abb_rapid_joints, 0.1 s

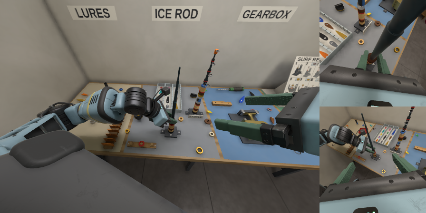R joints 119 47 -60 136 85 -67 33, 414 -51 332, 38 68 -63, 87 -49 0, 110. L joints 78 47 -54 129 52 -68 24, 497 114 117, 48 -49 -72, -72 -70 -1, 27. Torso joints 362. Base. Head 26 46. Camera 202 35 505, 63 30 -72, 44 -90 0
T_ROB_R: MoveAbsJ [119.1,46.6,-59.6,135.5,84.8,-66.8,32.7], vmax, fine, tool0;
T_ROB_R: g_MoveTo 109.6;
T_ROB_L: MoveAbsJ [77.8,47.4,-53.8,128.6,52.1,-68.0,23.5], vmax, fine, tool0;
T_ROB_L: g_MoveTo 26.5;
Set_torso [362.3];
Set_base [0.0,0.0,0.0];
Set_head [25.9,45.8];

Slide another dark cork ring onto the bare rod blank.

T_ROB_L: MoveAbsJ [76.3,47.4,-54.4,128.1,50.5,-66.6,23.1], vmax, fine, tool0;
T_ROB_L: g_MoveTo 23.6;
Set_base [0.1,0.0,0.0];
